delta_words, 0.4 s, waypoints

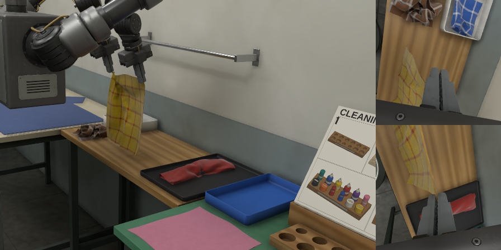R -152 279 1565, 23 94 26, 74 -34 58, 2. L -298 278 1750, 18 93 32, 74 -34 58, 1. Base. Camera 598, 1 27 96, 100 -5 0

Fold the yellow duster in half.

R left 1 tipaway 0 close 2 L left 1 close 1 B500500500
